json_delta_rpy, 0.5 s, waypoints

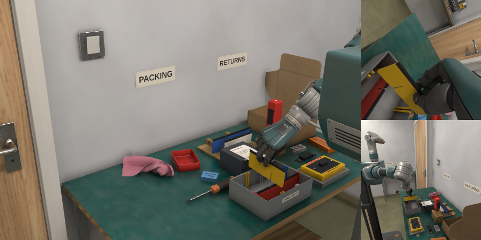R 363 -8 144, 37 10 -92, -14 99 5, 0, tips 16 41 123, 21 55 125, 2 54 123, -10 40 66, -21 39 59. Base. Camera -396 777 721, 78 -49 -38, -53 -85 0

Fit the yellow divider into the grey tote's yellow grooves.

{"arm": {"position": {"x": 3.2, "y": 0.3, "z": -18.0}, "rotation": {"roll": 1.1, "pitch": -0.2, "yaw": 3.6}, "thumb": {"thumb_x": 0.6, "thumb_y": 11.9, "thumb_z": -4.8}, "index": {"index_x": -0.6, "index_y": -6.2, "index_z": -2.4}, "middle": {"middle_x": 0.7, "middle_y": -4.1, "middle_z": -2.0}, "ring": {"ring_x": -0.3, "ring_y": -0.2, "ring_z": 0.5}, "little": {"little_x": 0.3, "little_y": 0.0, "little_z": -0.2}}}
